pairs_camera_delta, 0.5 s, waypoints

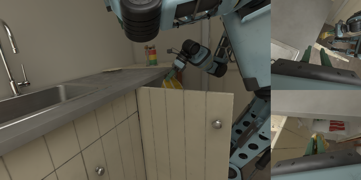R 189 -67 828, -52 78 36, 22 -29 93, 10. L -36 -288 625, 28 71 65, 92 -1 -39, 30. Base. Camera 1064, -12 -96 -26

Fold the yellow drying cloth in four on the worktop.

R: position x=-24 y=-27 z=-21 rotation rx=-2.4 ry=-13.7 rz=-8.1 grip=-4 | L: position x=+0 y=+0 z=+0 rotation rx=+0.0 ry=-0.4 rz=+0.3 | base forward=+0 left=+0 turn_left=+0.0
